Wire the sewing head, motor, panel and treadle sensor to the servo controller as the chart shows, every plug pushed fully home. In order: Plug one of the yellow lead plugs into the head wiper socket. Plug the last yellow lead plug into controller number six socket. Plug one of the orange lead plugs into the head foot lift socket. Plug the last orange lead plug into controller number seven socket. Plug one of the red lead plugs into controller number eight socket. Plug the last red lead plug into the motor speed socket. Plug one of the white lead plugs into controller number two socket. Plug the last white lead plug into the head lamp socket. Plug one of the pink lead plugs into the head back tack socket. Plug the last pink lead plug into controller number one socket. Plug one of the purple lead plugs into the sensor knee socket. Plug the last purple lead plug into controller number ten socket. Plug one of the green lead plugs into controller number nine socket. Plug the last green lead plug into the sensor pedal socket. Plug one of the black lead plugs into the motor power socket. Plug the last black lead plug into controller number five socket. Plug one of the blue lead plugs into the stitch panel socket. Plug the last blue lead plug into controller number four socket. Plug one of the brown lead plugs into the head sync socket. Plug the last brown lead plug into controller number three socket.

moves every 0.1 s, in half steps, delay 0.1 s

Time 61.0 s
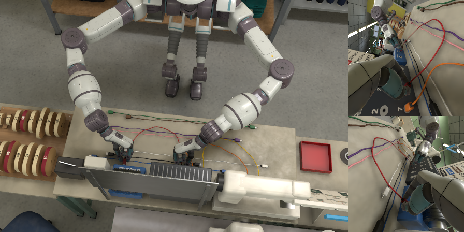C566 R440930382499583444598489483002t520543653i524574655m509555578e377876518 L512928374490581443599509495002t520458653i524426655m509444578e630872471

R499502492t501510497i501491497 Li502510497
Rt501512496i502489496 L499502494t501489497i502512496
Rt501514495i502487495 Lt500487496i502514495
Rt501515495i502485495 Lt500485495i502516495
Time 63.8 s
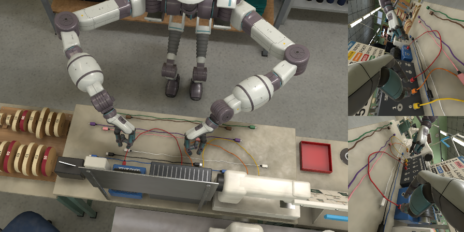C566 R441916398485582445591489459008t521538653i524578655m509554589e369858532 L532911387505581442597509521008t521462653i524422655m509446588e649857484

R508502511502538500500m500500503e510460497 L585492499500460500500m500500503e539496535
R507502507500540500500m500500503e508470497 L584494497500460500500m500500503e534502530
R508498503498540502500e507482493 L582492495500460500500m500500503e529502524
R508504501500540502500e506500487 L584498493500460500500m500499502e525504521
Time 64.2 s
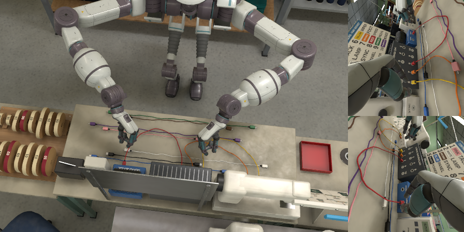C566 R442916400470583452576490435008t521538653i524578655m509554592e371853531 L550909387520581445588510547008t521462653i524422655m509446592e656857491

R505502495500540500500 L583498487500460500500
R505506495500540500500 L583502487500460498500
R505506495500540502500 L585502485500460498500
R507506495500540502500 L583500485500460498500e511502511
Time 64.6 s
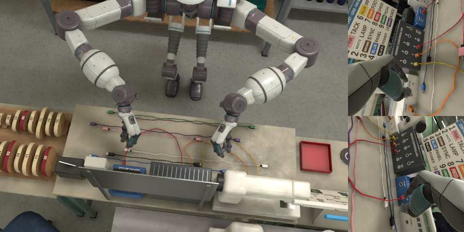C566 R443917400458583462555490417008t521538653i524578655m509554592e374853525 L568909385534581453571510570008t521462653i524422655m509445593e661859495

R507506493500542502500 L585502485500460500500e510494511
R505510493500542502500 L585506485500460500500
R505516495500540502500 L585512485500460498500
R505516493500540502500e542496452 L585520485502460498500
